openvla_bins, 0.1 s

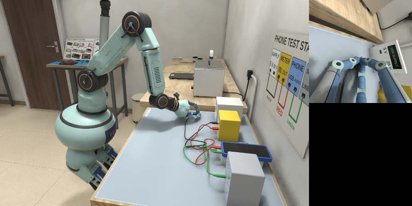R 225 54 1085, 81 26 52, 56 -14 -81, 2, tips 0 -11 147, 5 3 144, -7 8 147. Base. Camera 489, -2 -93 -38

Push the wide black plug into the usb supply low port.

128 129 129 128 128 128 0 128 128 128 128 128 128 128 128 128 128 128 128
